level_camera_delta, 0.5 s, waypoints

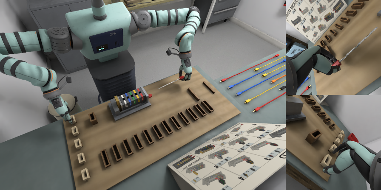R -341 582 304, 0 100 0, 45 0 -89, 35, tips 13 7 104, 13 72 105, 5 37 62. L 217 579 544, -8 99 9, -45 -12 89, 11, tips 13 -26 104, 17 -49 105, 3 -50 105. Camera 646, 0 81 59, 100 1 0

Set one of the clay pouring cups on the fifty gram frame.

R500500500500500500501t500500500i500500500m500500500 L473501509501500501489t501485495i500510496m500504499
